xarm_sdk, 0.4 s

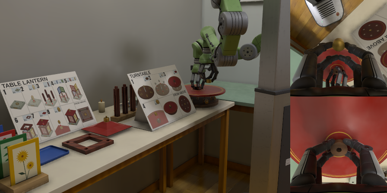R 485 -4 105, 0 0 -100, -37 93 0, 17, tips 19 -15 145, 18 18 145, -18 20 145, -18 -18 145. L 316 77 186, 0 -1 -100, 39 92 -1, 25, tips 18 20 146, 18 -21 147, -18 -5 141, -18 5 141. Base. Camera -1043 1349 514, 83 -52 -22, -53 -84 -2
right.set_servo_cartesian([484.8, -4.2, 104.5, -179.9, 0.2, -158.5])
right.set_gripper_position(116)
right.move_thumb(18.6, -15.2, 145.2)
right.move_index(18.4, 18.0, 145.3)
right.move_middle(-18.4, 19.8, 145.3)
right.move_ring(-18.4, -17.9, 145.3)
left.set_servo_cartesian([316.3, 77.1, 185.8, -179.7, 0.3, 156.8])
left.set_gripper_position(165)
left.move_thumb(18.2, 19.9, 146.3)
left.move_index(18.4, -20.6, 146.6)
left.move_middle(-18.4, -5.2, 141.5)
left.move_ring(-18.4, 5.4, 141.5)
base.move(0.0, 0.0, 0.0)

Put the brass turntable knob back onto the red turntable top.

right.set_servo_cartesian([484.4, -5.3, 80.3, -179.8, 0.1, -158.5])
right.set_gripper_position(11)
right.move_thumb(15.7, 14.7, 127.2)
right.move_index(27.4, -24.1, 119.3)
right.move_middle(-10.4, -27.3, 109.3)
right.move_ring(-10.4, 26.0, 116.3)
left.set_servo_cartesian([316.3, 77.4, 186.0, -179.7, 0.2, 156.8])
left.set_gripper_position(64)
left.move_thumb(18.2, -1.1, 137.3)
left.move_index(18.4, 11.4, 131.6)
left.move_middle(-18.4, 8.8, 133.5)
left.move_ring(-18.4, -8.6, 133.5)
